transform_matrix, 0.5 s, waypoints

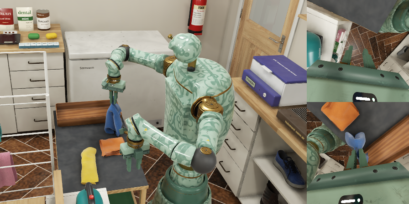R 394 -203 194, 0 1 -100, 87 -49 0, 9. L 402 296 169, 0 0 -100, -98 -17 0, 31. Base. Camera 712 1371 1132, -28 -82 -50, -96 28 8
right matrix: 0.493 0.870 0.000 0.394 0.870 -0.493 0.007 -0.203 0.006 -0.004 -1.000 0.194; gripper: 0.009
left matrix: 0.173 -0.985 -0.004 0.402 -0.985 -0.173 -0.003 0.296 0.003 0.004 -1.000 0.169; gripper: 0.031
base: 0.000 0.000 0.000

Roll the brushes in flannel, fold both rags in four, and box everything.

right matrix: 0.256 0.967 -0.001 0.382 0.967 -0.256 -0.002 -0.280 -0.003 -0.001 -1.000 0.194; gripper: 0.006
left matrix: 0.173 -0.985 -0.003 0.402 -0.985 -0.173 -0.003 0.296 0.002 0.004 -1.000 0.169
